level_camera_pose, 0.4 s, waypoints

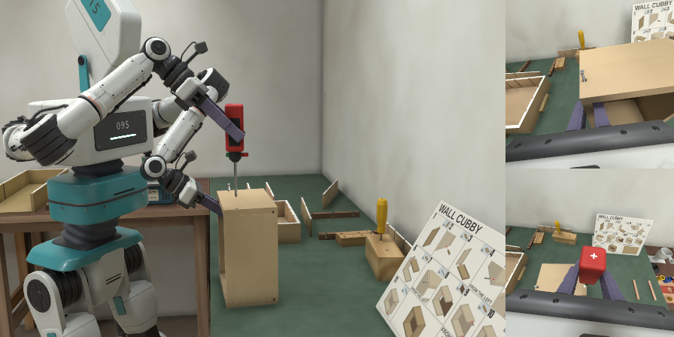R -36 149 1155, 71 71 1, 1 0 -100, 42. L -59 403 1336, 81 57 13, 16 0 -99, 15. Base. Camera 577, 0 20 98, 100 2 0
R491537539571571501501500400042 L485601584581557513516500401015 B500500500

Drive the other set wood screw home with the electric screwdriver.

R489533562563572530545498411001 L485601584581557513516500401000
